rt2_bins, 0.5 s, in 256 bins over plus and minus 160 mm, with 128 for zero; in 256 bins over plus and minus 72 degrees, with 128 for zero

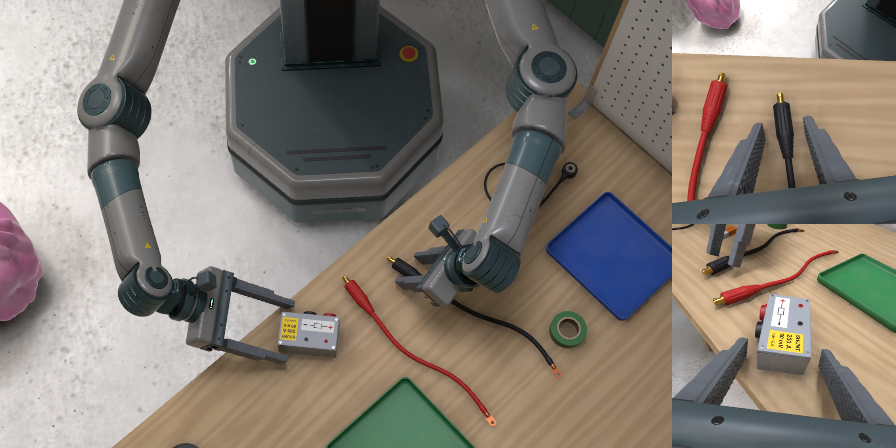R 830 -125 33, 13 81 -57, 99 -16 0, 88. L 731 109 28, -32 -39 -87, -78 63 0, 48. Camera 1385 -50 1739, -40 2 -92, 5 100 -1

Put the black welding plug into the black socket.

0 128 132 123 128 128 128 80 126 127 125 128 128 128 160
